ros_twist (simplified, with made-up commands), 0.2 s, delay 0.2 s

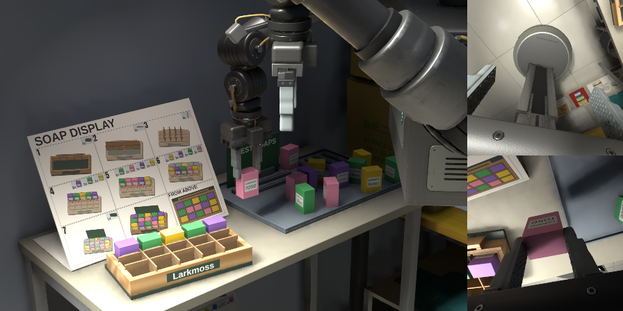R 429 -394 137, 0 0 -100, -77 -64 0, 43. L 314 51 427, 0 0 -100, 0 -100 0, 110. Base. Camera 259 1253 821, 11 -92 -36, -99 -11 -2

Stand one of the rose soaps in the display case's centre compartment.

right_twist: {linear: {x: 0.129, y: 0.235, z: 0.023}, angular: {x: 0.02, y: -0.02, z: -0.06}}
right_gripper: {position: 0.038}
left_twist: {linear: {x: 0.000, y: 0.000, z: 0.000}, angular: {x: 0.00, y: 0.00, z: 0.00}}
left_gripper: {position: 0.110}
cmd_vel: {linear: {x: 0.000, y: 0.000}, angular: {z: 0.00}}
